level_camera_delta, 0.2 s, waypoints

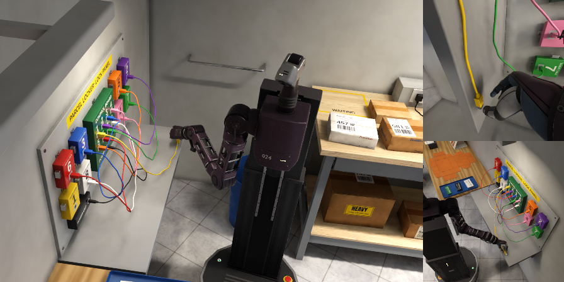R -67 1266 1733, 5 68 74, -100 1 7, 12, tips 13 22 104, 13 57 106, 5 36 63, -8 33 56, -18 33 50. Base. Camera 2152, 5 59 80, 100 -8 0

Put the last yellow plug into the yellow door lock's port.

R499516502500500498501t500500500i500501499m500500500r500501499l500500500 B500499500
